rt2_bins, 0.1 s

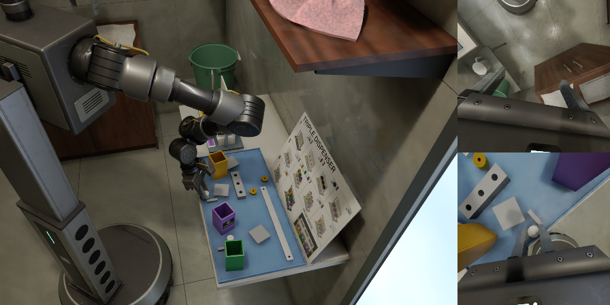R 193 -440 884, 7 -33 -94, -98 -19 0, 21. L 540 329 1261, 0 0 -100, 0 100 0, 110. Camera -493 -888 1941, 62 32 -72, 47 -88 1

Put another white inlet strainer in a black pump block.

0 131 137 139 129 128 130 229 128 128 128 128 128 128 0
